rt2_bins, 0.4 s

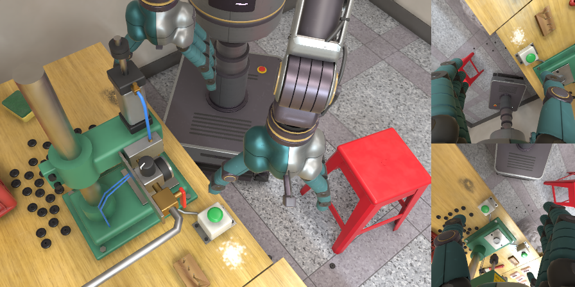R 530 -120 985, -9 -3 -100, -16 99 -1, 202, tips 0 -119 232, 37 116 235, 0 116 235, -37 116 235. L 798 174 950, -1 0 -100, 16 -99 0, 202, tips 0 120 232, 37 -117 234, 0 -117 234, -37 -117 234. Camera 1201 93 1727, -54 -6 -84, -16 99 3

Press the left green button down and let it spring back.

0 133 154 76 128 133 134 0 128 128 128 128 128 128 128 128 128 128 128 128 133 130 96 128 128 135 0 128 128 128 128 128 128 128 128 128 128 128 128
